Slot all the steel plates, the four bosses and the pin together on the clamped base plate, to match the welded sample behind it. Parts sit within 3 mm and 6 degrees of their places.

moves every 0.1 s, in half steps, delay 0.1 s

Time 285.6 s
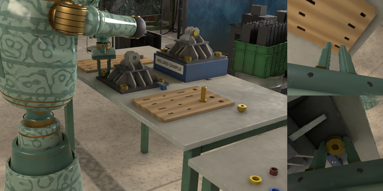C521 R452636676499600499405499470035e491567617 L431604738498600501433499426017e362564740

R498504502
R502502502
hold
R504500501
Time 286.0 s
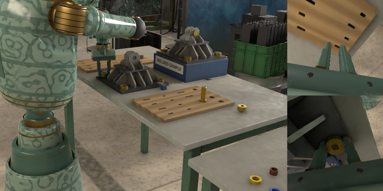C521 R452637676499600499405499470035e491567617 L431604738498600501433499426017e362564740

R504500499
R503500496
R500502498
R498502500
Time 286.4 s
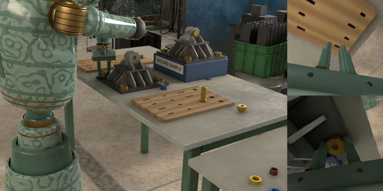C521 R452637675499600499405499470035e491567616 L431604738498600501433499426017e362564740

R498500502
R500500502
R502504500
R502506500
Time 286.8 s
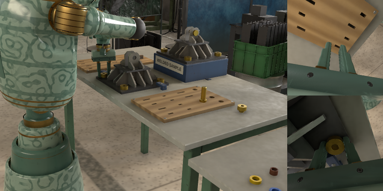C521 R452638676499600499405499470035e491568617 L431604738498600501433499426017e362564740

hold
hold
R502498500
R502490500
R502482500
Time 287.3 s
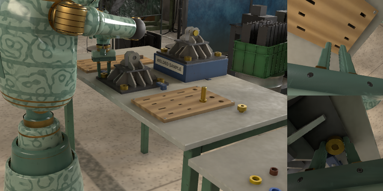C521 R452638676499600499405499470035e491567617 L431604738498600501433499426017e362564740

R502480500
R500486500
hold
hold
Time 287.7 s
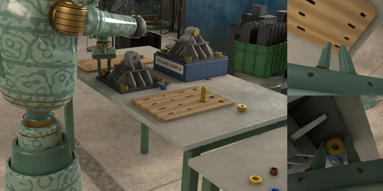C521 R452635676499600499405499470035e492565617 L431604738498600501433499426017e362564740

hold
R500504498
R498510500
R498510500
R496506499
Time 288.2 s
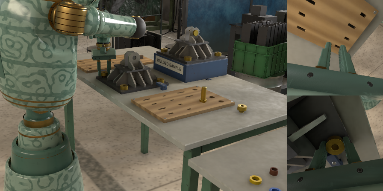C521 R452637676499600499405499470035e491567617 L432604738498600501433499426017e362564740

R498502502
R502502502
R504500503
R504500501
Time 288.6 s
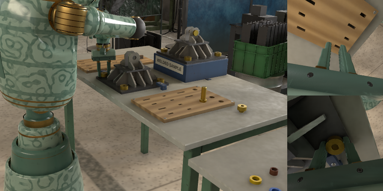C521 R452637676499600499405499470035e491567617 L431604738498600501433499426017e362564740

R504500499
R503502496
R500502498
R498500502
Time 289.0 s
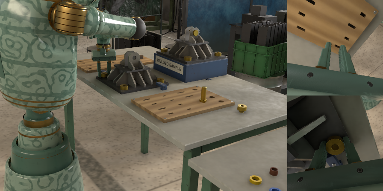C521 R452638675499600499405499470035e491567616 L431604738498600501433499426017e362564740

R498500502
R500500500
R502504500
R502506500
